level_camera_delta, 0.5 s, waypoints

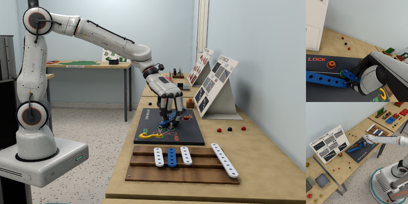R 74 342 1109, 3 100 -3, 74 -4 -67, 19, tips 21 46 177, 34 86 178, 9 86 178, -15 61 80, -31 60 72. Base. Camera 372, 0 24 97, 100 -1 0

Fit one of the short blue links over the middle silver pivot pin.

R500505500500500500505t499497499i500503500m500502500r500500500l501499501 B500500500
